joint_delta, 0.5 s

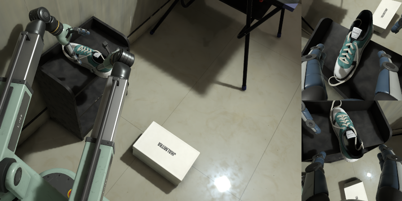R joints -26 96 211 29 -65 30, 680 253 574, 27 61 -74, 96 -22 17, 126, tips 0 -75 146, 12 74 147, -12 74 147. L joints 31 99 172 32 -85 -4, 666 383 582, 46 -34 -82, -84 -48 -27, 126, tips 0 75 145, 12 -74 147, -12 -74 147. Torso joints 176. Camera 49 -318 1571, 49 25 -84, 58 -81 10

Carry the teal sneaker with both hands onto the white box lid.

R489468513504530489483t500515502i500488501m500488501 L504462508502533480491t500492500i500508500m500508500
